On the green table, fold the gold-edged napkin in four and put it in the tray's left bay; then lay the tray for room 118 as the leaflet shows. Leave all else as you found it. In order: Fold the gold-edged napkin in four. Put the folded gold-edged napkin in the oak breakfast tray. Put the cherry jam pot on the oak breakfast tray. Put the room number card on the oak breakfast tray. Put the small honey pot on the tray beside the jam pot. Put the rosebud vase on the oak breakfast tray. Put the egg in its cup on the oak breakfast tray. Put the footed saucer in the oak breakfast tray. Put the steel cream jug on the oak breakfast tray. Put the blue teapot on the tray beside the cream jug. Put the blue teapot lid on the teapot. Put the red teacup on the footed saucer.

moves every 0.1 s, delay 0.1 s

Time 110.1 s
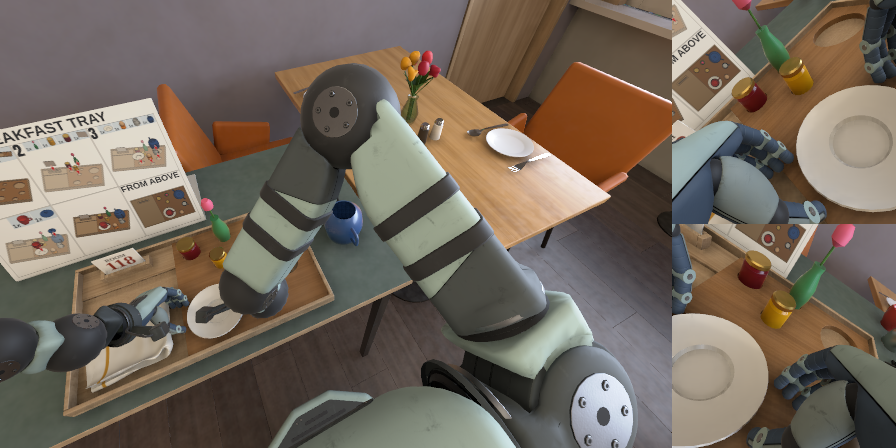C552 R456641307476596484474509596040t512513604i517566605m504565605r490564602e507537309 L425641297527596498524491403045t516488605i518433606m503430606r490428603e382558224 E474553

R503489499m500502500 L501488498m501503500
Rr500501500 Lr500501500
R501499500 Lr500501500
hold
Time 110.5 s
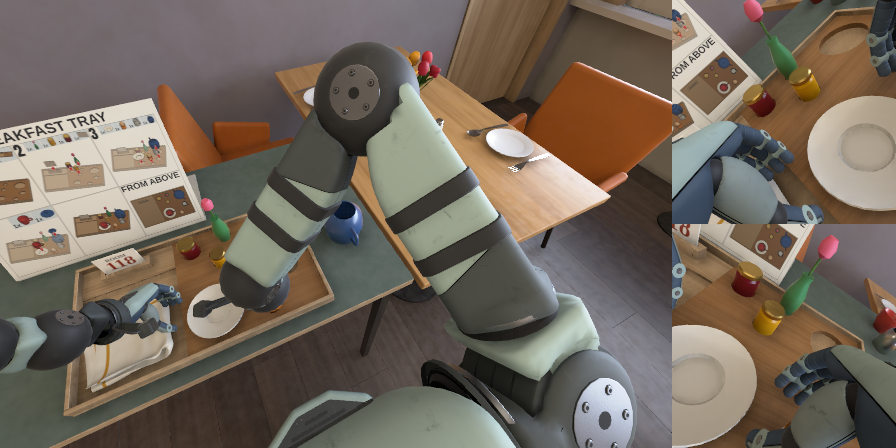C552 R457636307475596484475509596043t512511605i518567605m503568605r490568602e509534309 L424636297527596498524491403044t513489604i518433606m503432606r490431602e382556223 E474553

hold
hold
L503499499
hold
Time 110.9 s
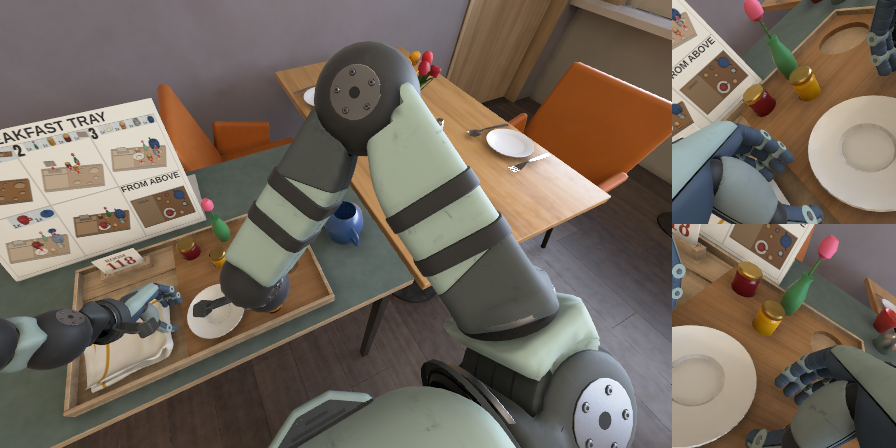C552 R457636307475596484475510596044t512511604i518567605m504568605r490569602e509534308 L424636297528596498524491403044t513489604i518433606m504432606r490432602e382556223 E474553

L502500500
hold
hold
hold
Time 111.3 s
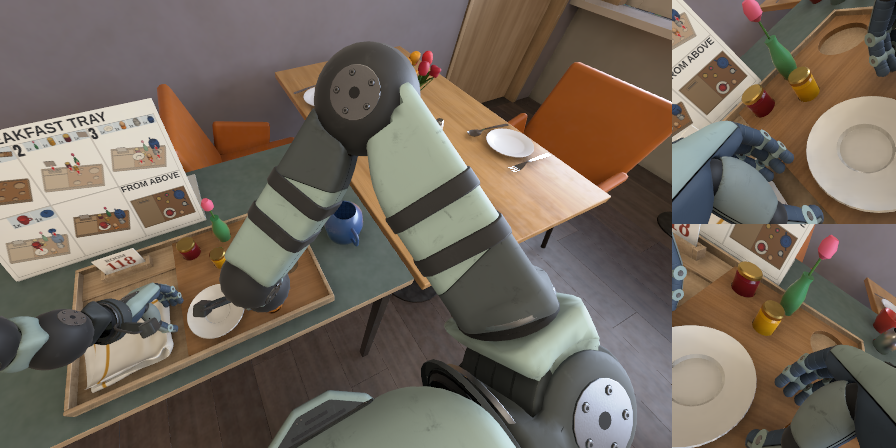C552 R457636307475596484475509596044t512511604i518567605m504568605r490569602e509534308 L425636297528596498524491403044t513489604i518433606m504432606r490432602e382556223 E474553

L500489499
R501498500t500498500i500502500m500501500r500501500 L498477498500501501500
R501489501t500495500i500505500m500505500r500505500 L495465496500503502500e500491484
R502478505500498500500t500491500i500509500m500508500r500508500 L491458494500504502500e501489479
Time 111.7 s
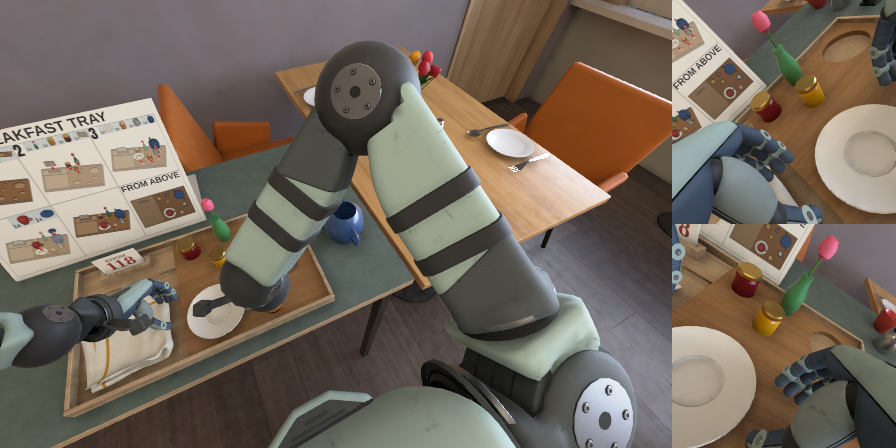C552 R457636307475596484475510596045t512510605i518568605m504568605r490569602e509534308 L424630296527596497523491403044t513489604i518433606m504432606r490432602e383553221 E474553

R502473517501495499500t500489500i500510500m500510500r500510500 L488454492501505503500e503486477
R502473530502492498500t500491500i500509500m500509500r500509500 L487453492501506503500e504488478
R503483542503489498500 L484456491500507504500e502493477
R503494549504487498500 L478460489500509505500
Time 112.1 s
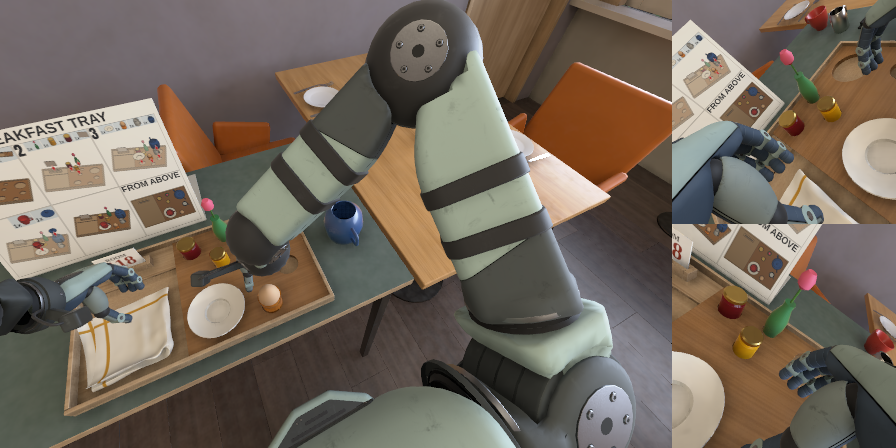C552 R457625317479596485466507594068t512499605i518580605m503580605r489580602e520528311 L417610294522597497516493401044t513489604i518433606m504432606r490432602e384548211 E474553

R502499550504487498500 L471470486501511506500
R502499550505487498500 L465481483502513507500
R505499549505487498500 L462490480503514508500
R507499549505486498500 L463495480503514508500
